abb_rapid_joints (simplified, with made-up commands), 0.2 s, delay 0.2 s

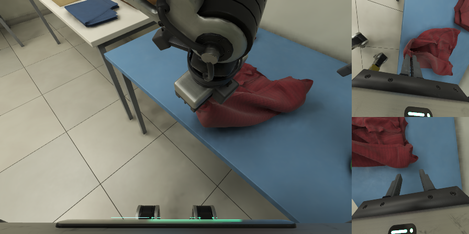R joints 121 88 -109 117 -100 80 -11, 422 -413 1026, 42 -8 -90, 58 -74 34, 46. L joints 128 0 -112 116 -84 59 154, 342 -61 997, 36 -8 -93, 61 -73 30, 4. Torso joints 401. Base. Head 0 56. Camera 111 0 1262, 56 0 -83, 0 -100 0
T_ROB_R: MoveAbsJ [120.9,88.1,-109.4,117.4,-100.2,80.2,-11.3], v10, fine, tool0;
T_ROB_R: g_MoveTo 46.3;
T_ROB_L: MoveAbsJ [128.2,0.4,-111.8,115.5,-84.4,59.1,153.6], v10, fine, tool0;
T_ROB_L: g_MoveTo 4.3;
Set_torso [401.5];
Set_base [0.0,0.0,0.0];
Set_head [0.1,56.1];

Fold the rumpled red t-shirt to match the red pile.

T_ROB_R: MoveAbsJ [121.3,88.5,-108.6,117.2,-99.3,81.8,-12.1], v20, fine, tool0;
T_ROB_L: MoveAbsJ [128.4,0.8,-111.8,116.1,-84.6,59.0,153.8], v20, fine, tool0;
T_ROB_L: g_MoveTo 0.0;
